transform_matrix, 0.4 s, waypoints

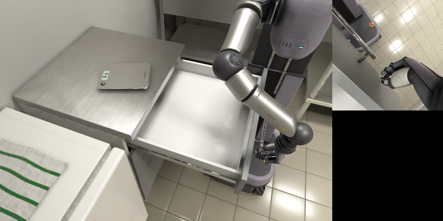R 392 5 48, 2 -76 -65, -2 65 -76, 3, tips 13 31 104, 20 47 106, 5 47 105, -8 34 56. Camera 899 -112 810, -57 -29 -77, -40 91 -4
matrix: -1.000 -0.018 0.025 0.392 -0.031 0.645 -0.763 0.005 -0.002 -0.764 -0.646 0.048; gripper: 0.003; thumb: 0.013 0.031 0.104; index: 0.020 0.047 0.106; middle: 0.005 0.047 0.105; ring: -0.008 0.034 0.056

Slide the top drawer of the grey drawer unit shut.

matrix: -1.000 -0.020 0.024 0.394 -0.032 0.619 -0.785 -0.053 0.001 -0.785 -0.620 0.045; ring: -0.008 0.034 0.055
